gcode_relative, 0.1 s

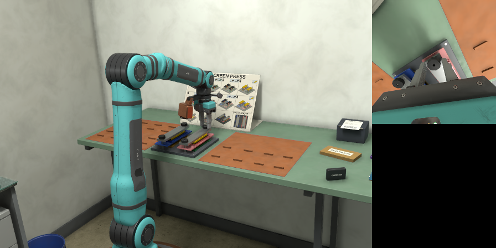R 637 -188 78, 0 0 -100, -63 -78 -1, 40. Base. Camera -1101 -532 683, 92 23 -32, 22 -97 -7

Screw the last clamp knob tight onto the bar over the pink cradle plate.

G91 G1 X0.5 Y0.1 Z0.0 A0.1 B0.0 C0.5 S39.5
